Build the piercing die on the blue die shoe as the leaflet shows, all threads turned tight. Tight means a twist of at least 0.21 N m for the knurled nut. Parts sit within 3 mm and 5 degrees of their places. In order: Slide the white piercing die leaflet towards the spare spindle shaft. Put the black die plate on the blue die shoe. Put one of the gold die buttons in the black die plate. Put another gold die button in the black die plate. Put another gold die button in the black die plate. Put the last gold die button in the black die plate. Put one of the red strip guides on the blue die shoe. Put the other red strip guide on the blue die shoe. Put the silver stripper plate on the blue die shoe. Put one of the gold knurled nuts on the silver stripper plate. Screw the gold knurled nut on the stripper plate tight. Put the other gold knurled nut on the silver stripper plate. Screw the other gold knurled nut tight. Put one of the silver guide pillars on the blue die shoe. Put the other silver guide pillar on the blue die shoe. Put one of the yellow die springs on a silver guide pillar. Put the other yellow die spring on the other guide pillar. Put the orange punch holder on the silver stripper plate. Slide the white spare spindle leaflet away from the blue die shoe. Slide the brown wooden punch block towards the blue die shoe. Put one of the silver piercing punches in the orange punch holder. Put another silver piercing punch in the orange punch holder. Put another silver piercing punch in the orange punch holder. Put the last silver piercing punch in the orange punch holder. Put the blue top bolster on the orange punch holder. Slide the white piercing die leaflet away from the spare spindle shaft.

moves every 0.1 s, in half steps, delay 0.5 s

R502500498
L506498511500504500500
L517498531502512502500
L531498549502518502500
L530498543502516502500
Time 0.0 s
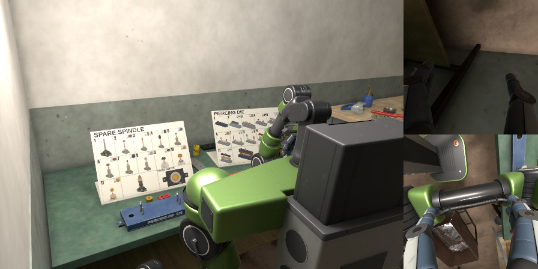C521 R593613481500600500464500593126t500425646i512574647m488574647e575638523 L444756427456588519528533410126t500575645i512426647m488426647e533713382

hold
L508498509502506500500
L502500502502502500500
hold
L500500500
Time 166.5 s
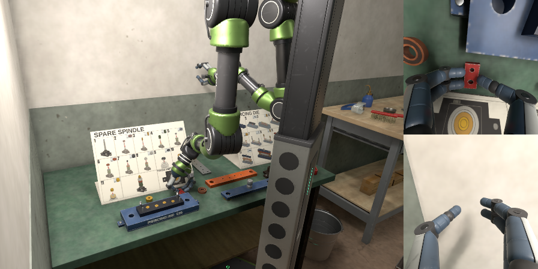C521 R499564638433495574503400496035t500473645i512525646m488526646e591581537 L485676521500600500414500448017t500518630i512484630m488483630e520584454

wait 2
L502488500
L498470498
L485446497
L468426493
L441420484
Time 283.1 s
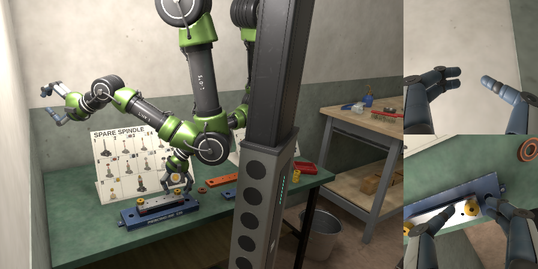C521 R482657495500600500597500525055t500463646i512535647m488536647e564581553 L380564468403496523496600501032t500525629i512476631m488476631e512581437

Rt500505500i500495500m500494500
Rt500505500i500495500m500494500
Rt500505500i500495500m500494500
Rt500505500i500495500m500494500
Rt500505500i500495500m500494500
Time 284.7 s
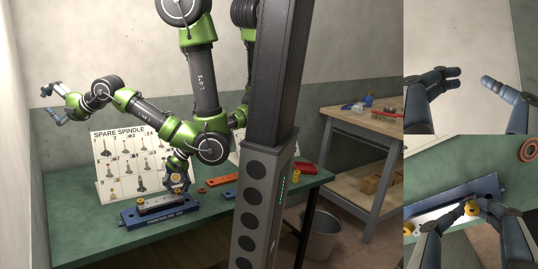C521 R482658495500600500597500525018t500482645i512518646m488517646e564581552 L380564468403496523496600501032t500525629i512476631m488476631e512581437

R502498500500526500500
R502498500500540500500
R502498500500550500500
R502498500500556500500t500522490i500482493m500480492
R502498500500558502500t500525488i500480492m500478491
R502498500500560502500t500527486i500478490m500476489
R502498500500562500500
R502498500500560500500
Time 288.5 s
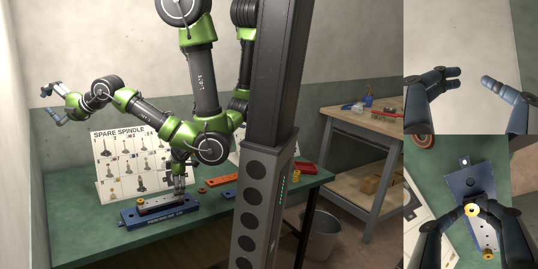C521 R482658495500600500529500404017t500482644i512517646m488516646e547584539 L380564468403496523496600501032t500525629i512476631m488476631e512581437

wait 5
Rt500514495i500489496m500488496
Rt500501500i500499500m500499500
Rt500499500i500501500m500501500
R502496500t500498500i500502500m500502500
Rt500497499i500503499m500503499
Rt500492500i500508500m500510500
Rt500491500i500508500m500509500
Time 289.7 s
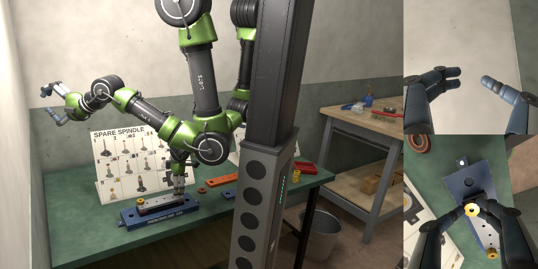C521 R482658495500600499522499403017t500482644i512517646m488517646e546584538 L379564468403496523496600501032t500525629i512476631m488476631e512581437

Rt500495500
Rt500498501
hold
R502500500500492502500
R502500500500474502500
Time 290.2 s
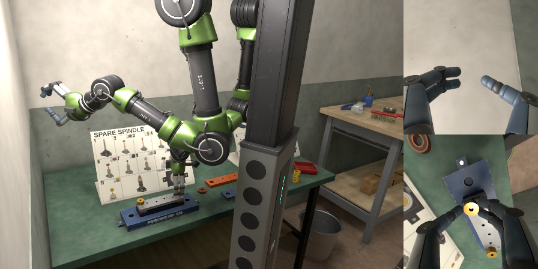C521 R482657495500600500522500403028t500477645i512522646m488522646e546584538 L380564468403496523496600501032t500525629i512476631m488476631e512581437

R502500500500450500500
R500500500500428500500
R500500502500410500500
R500498500500398502500
R502498500500392502500
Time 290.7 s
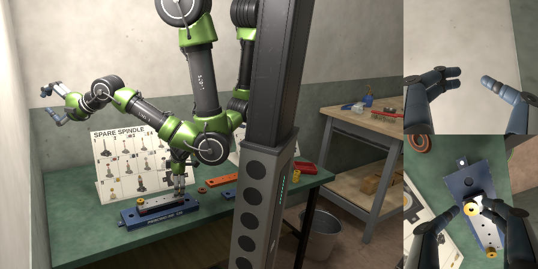C521 R482657495500600500525500403039t500471646i512528646m488528647e546584538 L380564468403496523496600501032t500525629i512476631m488476631e513581437

R502498500500390502500
R502498500498394502500
R500498500498400502500
R500500500498410502500
R500500500498424502500
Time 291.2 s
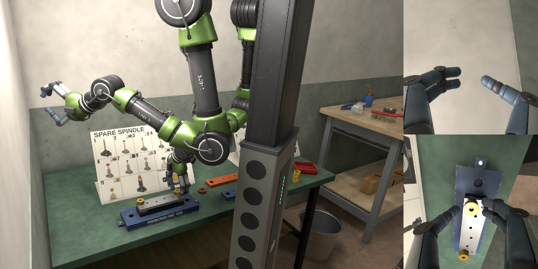C521 R482657495500600500573500432039t500471646i512528646m488528647e551583544 L380564468403496523496600501032t500525629i512476631m488476631e512581437

R500498498498438502500
R500498498500454500500
R500500500500468500500
hold
Rt500506500i500496500m500495500
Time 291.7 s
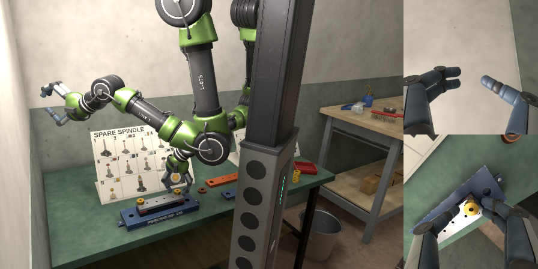C521 R482657495501600500600499497039t500471646i512528646m488528647e560582551 L380564468403496523496600501032t500525629i512476631m488476631e512581437

hold
R502498500t500506500i500496500m500495500
Rt500506500i500496500m500495500
Rt500506500i500496500m500495500
Rt500506500i500496500m500495500
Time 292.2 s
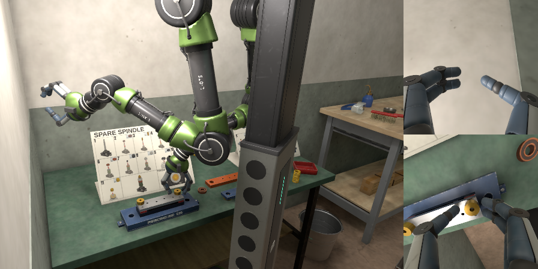C521 R482657495500600500597500525039t500471646i512527646m488528647e563581552 L380564468403496523496600501032t500525629i512476631m488476631e512581437

Rt500501499i500496500m500495500
R502500500t500500499i500496500m500498500
Rt500507497i500497499m500496498
Rt500519493i500489496m500488495
Rt500529486i500481492m500480491
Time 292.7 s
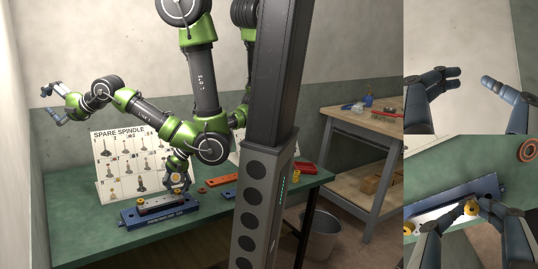C521 R482657495500600500597500525023t500480646i512521646m488520647e564581552 L380564468403496523496600501032t500525629i512476631m488476631e512581437

Rt500531484i500479491m500477491
Rm500477490
Rt500529485i500478491
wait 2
R504498499500512500500
R504498499500526500500
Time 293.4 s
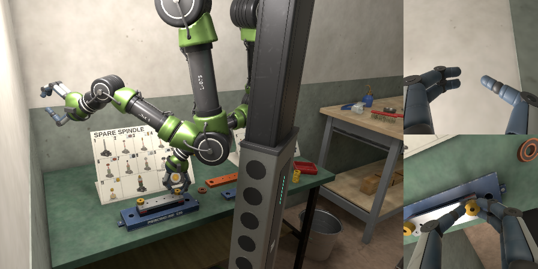C521 R482657495500600500597500525017t500484645i512518646m488517646e564581552 L379564468403496523496600501032t500525629i512476631m488476631e512581437

R504498501500540500500
R504498501500550502500
R504498501500556502500
R504498499500560502500
R504498499500562500500
R504498499500562500500
R504498499500562500500
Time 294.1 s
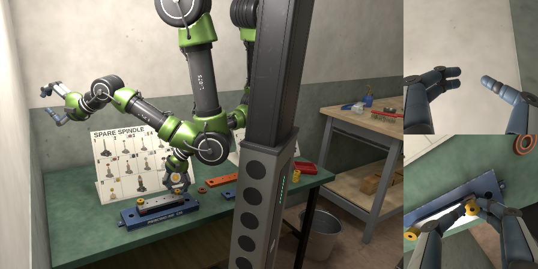C521 R482657495501600500599499510017t500483645i512518646m488517646e562581552 L379564468403496523496600501032t500525629i512476631m488476631e512581437

R504498499500560500500
R504498499500558500500
R504498499500554500500
R504498499500550500500
R504498499500544500500
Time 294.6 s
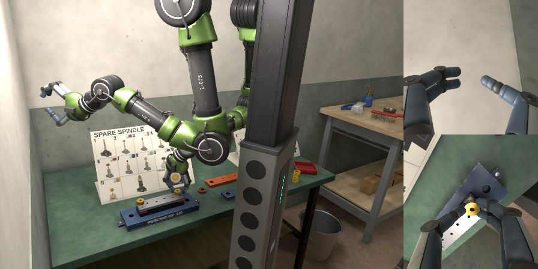C521 R482657495500600500595500469017t500483645i512517646m488517646e558582550 L379564469403496523496600501032t500525629i512476631m488476631e512581437

R504498499502536500500
R504498499502528500500
hold
R502498498500512500500
hold
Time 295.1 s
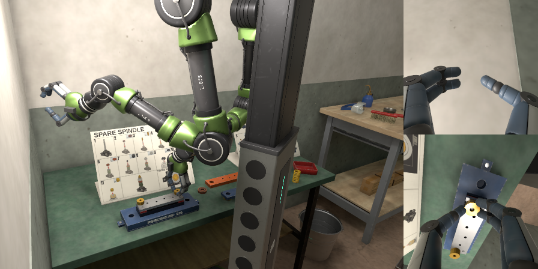C521 R482657495500600499577500436016t500483645i512517646m488517646e554583546 L379564468403496523496600501032t500525629i512476631m488476631e512581437

hold
hold
R503498497500508502500
R503498497500514502500
R503498497500520500500
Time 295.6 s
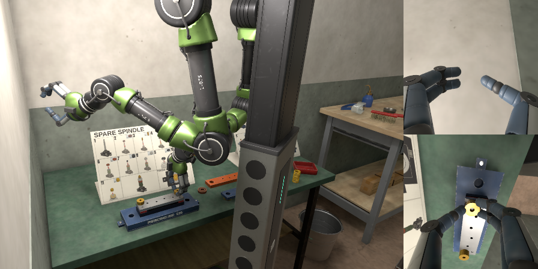C521 R482657495500600500567500426017t500483645i512517646m488518646e552583544 L379564468403496523496600501032t500525629i512476631m488476631e512581437

R502498498500526500500
R502498498500528500500
R503498497500530500500
R503498497500532500500
R502498498500532500500
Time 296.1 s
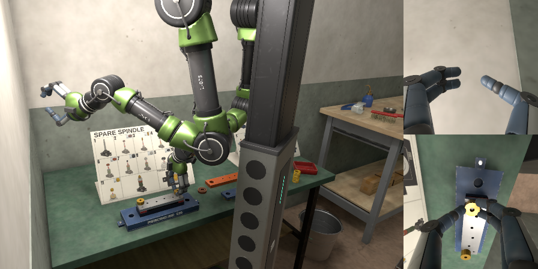C521 R482657495500600500564500423017t500483645i512517646m488518646e551583544 L379564469403496523496600501032t500525629i512476631m488476631e512581437

R502498498500532500500
R501498496500530500500
R499498496500528502500t500528486i500482492m500475489
R499498496500526502500
R497498497500524502500
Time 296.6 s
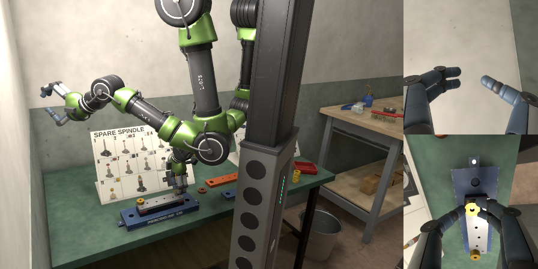C521 R482657496500600500549500413017t500483645i512517646m488518646e549584542 L379564469403496523496600501032t500525629i512476631m488476631e512581437

R497498497500522500500
R497498497498518500500
R495498495498514500500
R495498495i500485493m500473489
R495498495500506502500
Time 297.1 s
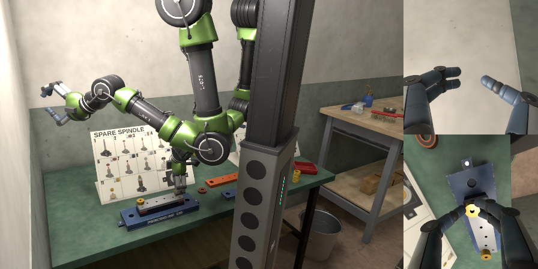C521 R483657496500600500532500405016t500484645i512514645m488519646e547584539 L380564469403496523496600501032t500525629i512476631m488476631e512581437

hold
hold
hold
Rt500515494i500492497m500486495
Rt500501500i500499500m500499500
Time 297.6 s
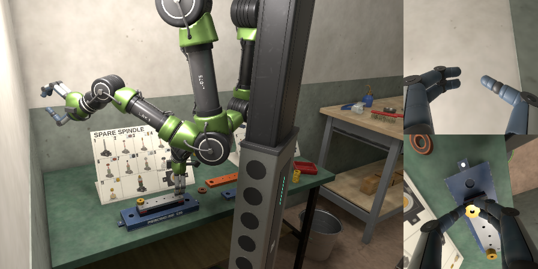C521 R483657496500600500524500403015t500484645i512513645m488519646e547584538 L380564469403496523496600501032t500525629i512476631m488476631e513581437

Rt500499500i500502500m500501500
Rt500498500i500503500m500502500
Rt500497500i500504500m500503500
Rt500492500i500511501m500508500
Rt500491500i500512501m500505500
hold
Rt500498500i500504501
hold
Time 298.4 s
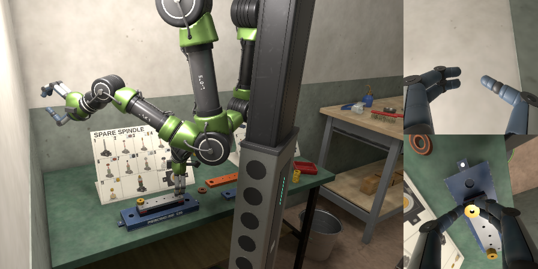C521 R483657496500600500523500403021t500480645i512515645m488522647e546584538 L380564468403496523496600501032t500525629i512476631m488476631e512581437

Ri500499500
hold
hold
hold
hold
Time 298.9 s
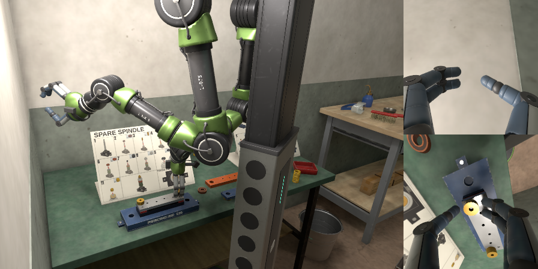C521 R482657495499600500522500402039t500472645i512528647m488527647e546584538 L379564468403496523496600501032t500525629i512476631m488476631e512581437

R502502502
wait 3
R502476500m500499500
R503454505t500505499i500496499m500496499
R505436534498500498500t500502500i500498500m500498500
R511436569497502497500t500506499i500495499m500495499
R520446602t500499500i500500501m500500501
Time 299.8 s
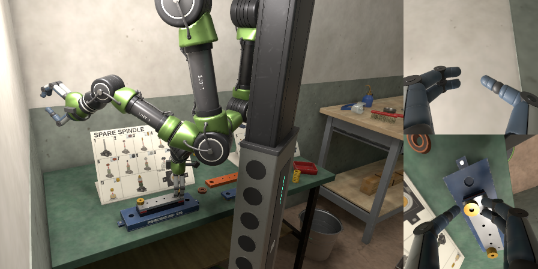C521 R482658495499600500522500402038t500472645i512527647m488527647e546584538 L380564468403496523496600501032t500525629i512476631m488476631e512581437

R525456619497502497500m500501500
R533464628497502497500
R538466629i500501500
R543466628500500498500
R547464625500500498500
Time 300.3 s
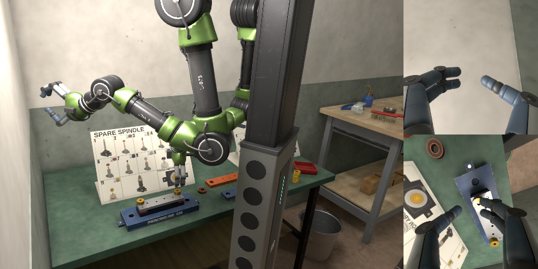C521 R483648502501600499522499402030t500476645i512523646m488523646e550584541 L379564468403496523496600501032t500525629i512476631m488476631e512581437

R549464625502500498500
R549466625
R543472628506498501500
R534478630508496500500
R520486633511496502500
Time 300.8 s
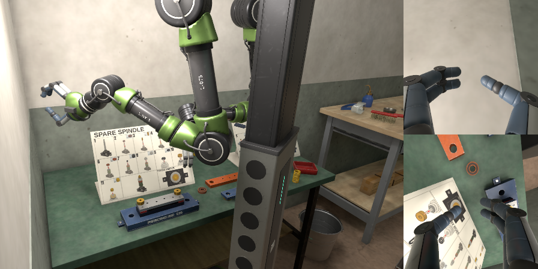C521 R491640528503600496521496402034t500474645i512525647m488525646e568580549 L380564469403496524496600501032t500525629i512476631m488476631e513581437

R506494636513496501500
R492500637513498501500
R478502636513498501500
R461500633
R446496630507500503500
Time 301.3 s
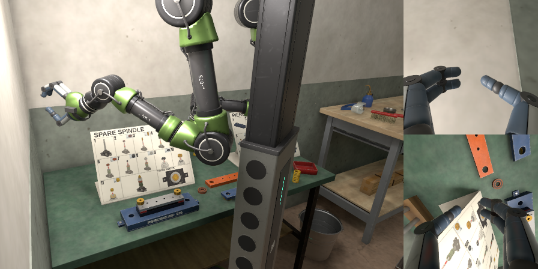C521 R500634554504600497522497402034t500474645i512525647m488525646e587574539 L380564469403496523496600501032t500525629i512476631m488476631e513581437

R434490624503500503500
R424486616499500504500
R415486608497498505500
R414494596495496505500
R433514569495496503500
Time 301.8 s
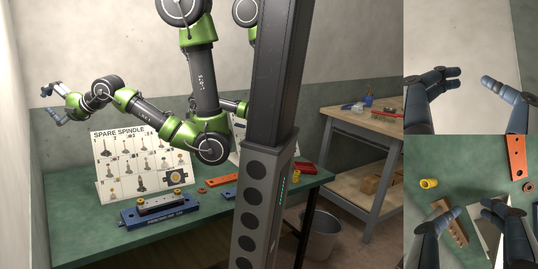C521 R497634582503600503523502403034t500474645i512525647m488525646e577577522 L380564468403496523496600501032t500525629i512476631m488476631e512581437

R457532540497498503500
R481530516
hold
hold
hold
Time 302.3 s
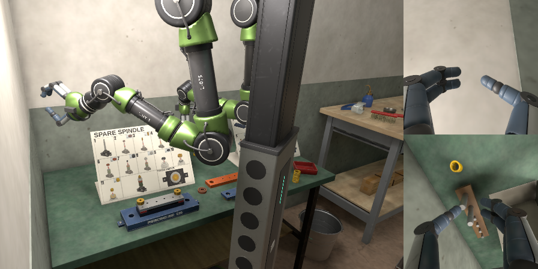C521 R480632605501600501524501403034t500474645i512525647m488525646e553583532 L380564469403496523496600501032t500525629i512476631m488476631e512581437

hold
hold
R502526500
R504550499
R503570497
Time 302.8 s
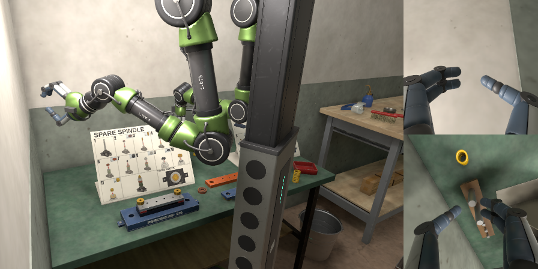C521 R477636608500600500525500403034t500474645i512525647m488525646e548584536 L380564468403496523496600501032t500525629i512476631m488476631e513581437

R503572497
R502560498500500500500
R502544500
R502524500
hold
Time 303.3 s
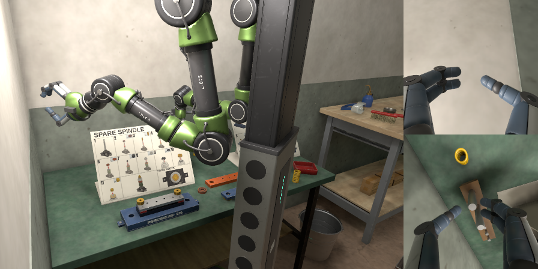C521 R477642608500600500525500403034t500474645i512525647m488525646e548584536 L379564469403496523496600501032t500525629i512476631m488476631e512581437

hold
hold
Rt500503501i500495500m500496500
Rt500504501m500495500
Rt500504500i500494500
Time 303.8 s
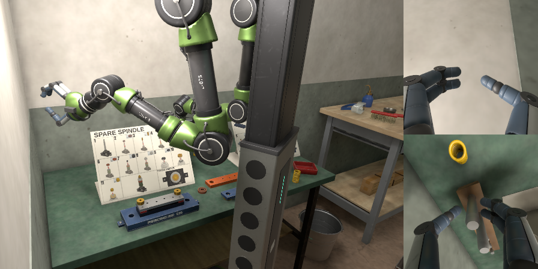C521 R477652608500600500525500403034t500474645i512525647m488525646e547584537 L379564469403496523496600501032t500525629i512476631m488476631e512581437

Rt500506500i500494500m500495500
Rt500506500i500494500m500495500
Rt500505500i500494500m500495500
Rt500506500i500494500m500495500
Rt500506500i500494500m500495500
Rt500501500i500499500m500495500
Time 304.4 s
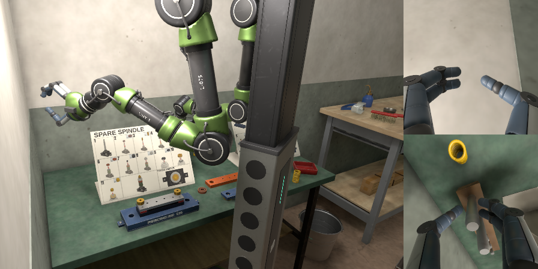C521 R477652608500600500525500403026t500477646i512521647m488521646e547584537 L380564469403496523496600501032t500525629i512476631m488476631e512581437

Rt500505498i500495498m500497499
Rt500513494i500489495m500492496
Rt500517492i500487494m500490495
Rt500515493
Ri500487495m500490496
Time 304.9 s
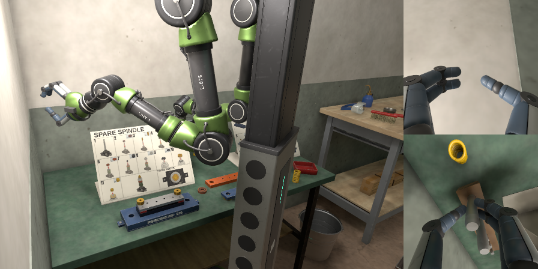C521 R477652608500600500525500403012t500485646i512514648m488515647e547584537 L380564469403496523496600501032t500525629i512476631m488476631e512581437

hold
hold
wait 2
R500496498
hold
hold
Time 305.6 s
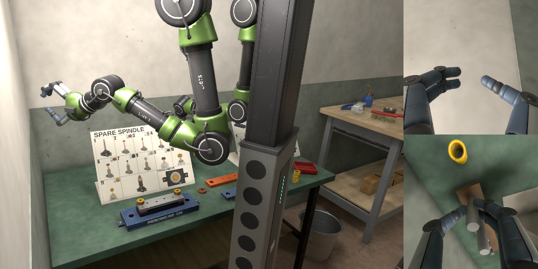C521 R477652608500600500525500403009t500486645i512513647m488513646e547584537 L380564469403496523496600501032t500525629i512476631m488476631e513581437

hold
R502480500
R502460500
R502428500
R503402495502498498500t500515494i500486495m500489496
R507380484504490489500t500517492i500484493m500487495
R514374470508482480500t500519491i500483492m500486494
R523376452512476471500t500520491i500482492m500485494
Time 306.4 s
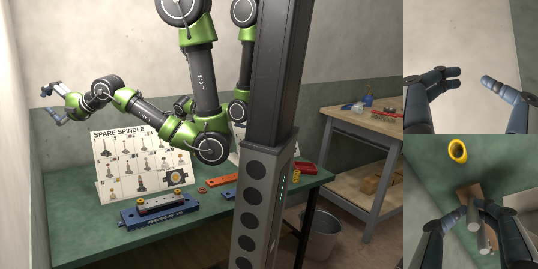C521 R477652608500600500525500403009t500487645i512513647m488513646e547584537 L380564469403496523496600501032t500525629i512476631m488476631e513581437

R530382438513472465500
R535390425513472463500t500519491
R540398418509472465500
R544408407506474468500
R544420401502478473500
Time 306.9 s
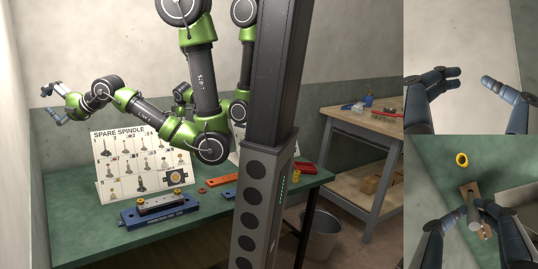C521 R478633606505600502529501404009t500487645i512513647m488513646e548584536 L380564469403496523496600501032t500525629i512476631m488476631e513581437

R544436390498480480500
R540452381491482486500
R530468373489484494500
R519484369485484499500
R507500368485484505500
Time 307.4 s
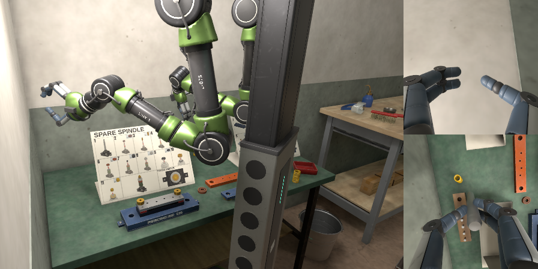C521 R485610592526595513547499412008t500487645i512513647m488513646e553583534 L380564469403496523496600501032t500525629i512476631m488476631e513581437

R498512367485484507500
R490520367486484511500
R488526368486482513500
R488530368487480515500
R490532367487478517500
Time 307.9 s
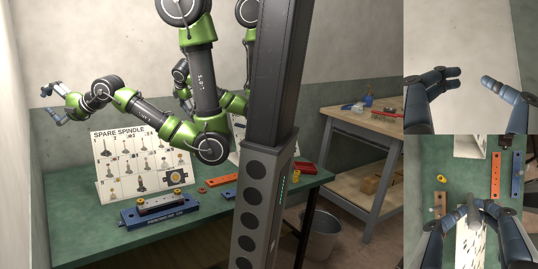C521 R491601567532594514558492419008t500487645i512513647m488513646e561582536 L380564468403496523496600501032t500525629i512476631m488476631e512581437

R497534368487478517500
R503538369487478517500
R511542371485478515500
R518546373485478515500
R526554380484480514500
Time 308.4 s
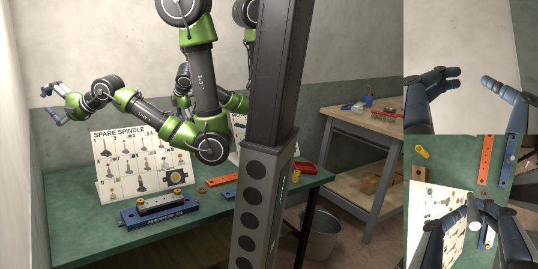C521 R489605540523597509569490428008t500487645i512513647m488513646e565582543 L380564468403496523496600501032t500525629i512476631m488476631e512581437

R528562390484480514500
R524564421488486509500
R518560451491490506500
R512542477
hold
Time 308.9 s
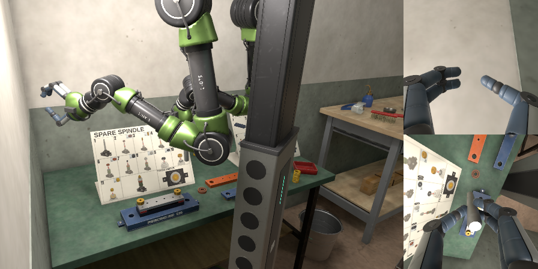C521 R488613514510599504580494441008t500487645i512513647m488513646e563581550 L380564468403496523496600501032t500525629i512476631m488476631e512581437

hold
hold
hold
Ri500481491m500484493
hold
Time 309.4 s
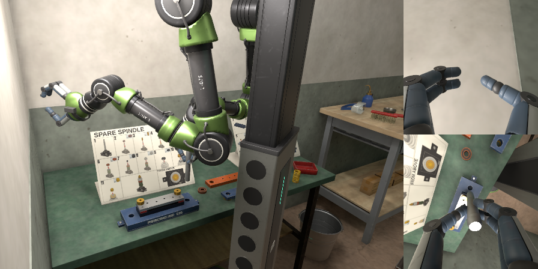C521 R492625498504600498586496449008t500487645i512513647m488513646e561581555 L380564468403496523496600501032t500525629i512476631m488476631e512581437

R500500500
hold
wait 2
R500520502
R500544502500500498500
R500568502
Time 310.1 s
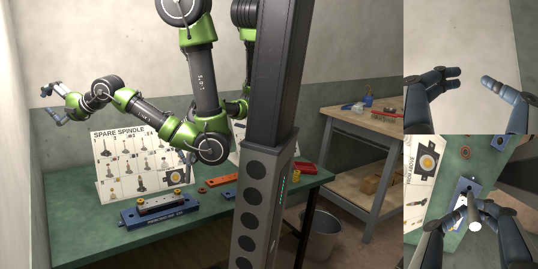C521 R492627498504600498586496449008t500487645i512513647m488513646e561581555 L380564468403496523496600501032t500525629i512476631m488476631e512581437

R500578500
R502570500
R502552500
R502530500
R500518500
R500512500
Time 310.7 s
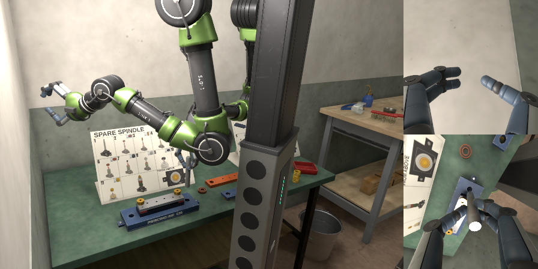C521 R492633498504600498586495449008t500487645i512513647m488513646e561581555 L380564468403496523496600501032t500525629i512476631m488476631e512581437

R502510500t500518492
R502508500
R502508500
R502508500
R502508500
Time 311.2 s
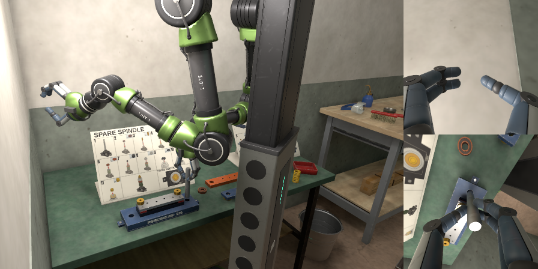C521 R492644498505600497586495449008t500487645i512513647m488513646e561581555 L380564468403496523496600501032t500525629i512476631m488476631e512581437

R502508500
R500508500
R500510500
R500510500
hold
